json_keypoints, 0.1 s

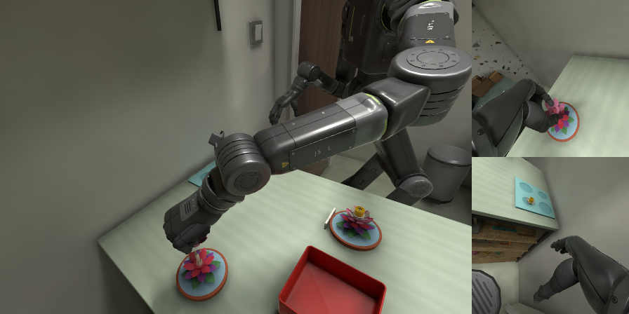R 294 -30 92, 1 0 -100, 91 42 0, 96, tips 15 -12 123, 21 106 124, 4 106 125, -13 107 122, -28 104 102. L 514 626 127, 8 -20 -98, -92 -39 0, 10, tips 16 -29 124, 16 -62 125, 6 -45 63, -10 -43 56, -22 -42 51. Base. Camera 350 896 492, 17 -83 -53, -99 -14 -10
{"right": {"points": [293.1, -29.8, 212.3, 241.2, -54.6, 92.0, 346.3, -5.6, 92.5], "thumb": [15.0, -12.0, 123.1], "index": [21.1, 105.7, 124.2], "middle": [4.0, 106.3, 125.3], "ring": [-12.5, 106.7, 121.6], "little": [-28.1, 104.4, 102.2]}, "left": {"points": [504.3, 649.8, 244.6, 500.4, 620.2, 127.4, 528.1, 632.1, 127.4], "thumb": [15.6, -28.5, 123.9], "index": [16.2, -62.2, 125.0], "middle": [6.1, -44.9, 62.8], "ring": [-9.8, -43.1, 55.8], "little": [-21.8, -41.9, 50.6]}, "base": [0.0, 0.0, 0.000]}

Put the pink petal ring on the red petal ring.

{"right": {"points": [293.3, -29.9, 212.1, 241.3, -54.7, 92.0, 346.4, -5.7, 92.3]}, "left": {"points": [505.3, 663.9, 237.6, 506.6, 637.0, 120.2, 524.8, 645.3, 120.2], "thumb": [16.4, -39.9, 120.8], "index": [17.7, -50.2, 121.0], "middle": [6.1, -45.0, 62.7], "ring": [-9.9, -43.3, 55.7], "little": [-21.4, -41.9, 50.5]}, "base": [0.2, 0.1, -0.001]}
